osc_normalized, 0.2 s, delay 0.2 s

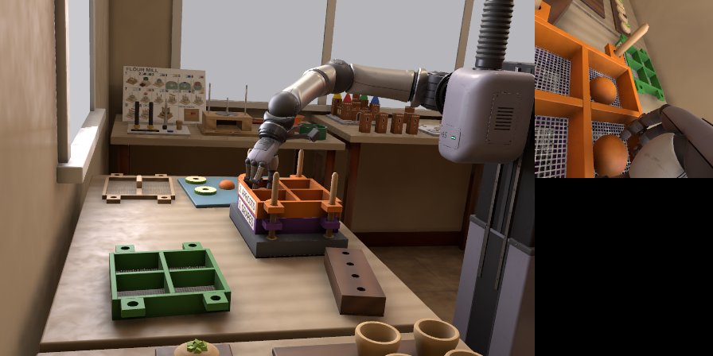R 587 47 86, 0 0 -100, 67 74 0, 32, tips 13 8 104, 12 70 105, 5 36 62, -8 34 55. Base. Camera 857 1185 420, -23 -94 -25, -97 22 7

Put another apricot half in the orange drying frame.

[-0.002, -0.062, 0.205, 0.000, 0.000, 0.000, 0.09, -0.001, -0.016, 0.000, 0.000, 0.026, 0.000, 0.000, 0.000, 0.000, 0.000, 0.000, 0.000, 0.000, 0.000, 0.000]
